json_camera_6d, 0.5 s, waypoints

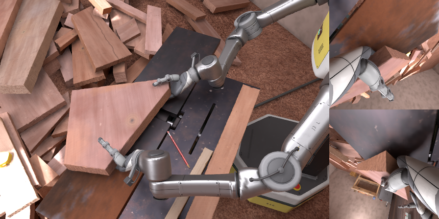R -40 -105 1096, -96 -3 -27, -20 72 66, 46, tips 21 59 125, 26 121 131, 7 121 133, -11 119 130. L -211 141 923, -86 -44 24, 5 -55 -83, 104, tips 9 10 133, 25 -115 134, 6 -112 136, -12 -113 131. Camera 1678, 0 -61 -79
{"right": {"position": [-0.040, -0.105, 1.096], "rotation": [-0.175, -0.690, 0.703, -0.201, 0.724, 0.660], "gripper": 0.046, "thumb": [0.021, 0.059, 0.125], "index": [0.026, 0.121, 0.131], "middle": [0.007, 0.121, 0.133], "ring": [-0.011, 0.119, 0.130]}, "left": {"position": [-0.211, 0.141, 0.923], "rotation": [-0.504, 0.703, -0.502, 0.053, -0.555, -0.830], "gripper": 0.104, "thumb": [0.009, 0.010, 0.133], "index": [0.025, -0.115, 0.134], "middle": [0.006, -0.112, 0.136], "ring": [-0.012, -0.113, 0.131]}}

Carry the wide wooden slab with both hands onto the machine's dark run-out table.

{"right": {"position": [-0.040, -0.106, 1.097], "rotation": [-0.185, -0.688, 0.702, -0.186, 0.726, 0.662], "gripper": 0.031, "thumb": [0.028, 0.086, 0.100], "index": [0.025, 0.112, 0.135], "middle": [0.006, 0.113, 0.135], "ring": [-0.012, 0.112, 0.132]}, "left": {"position": [-0.215, 0.136, 0.928], "rotation": [-0.505, 0.697, -0.509, 0.083, -0.548, -0.832], "gripper": 0.087, "thumb": [0.013, -0.015, 0.135], "index": [0.025, -0.111, 0.135], "middle": [0.007, -0.115, 0.134], "ring": [-0.012, -0.113, 0.131]}}
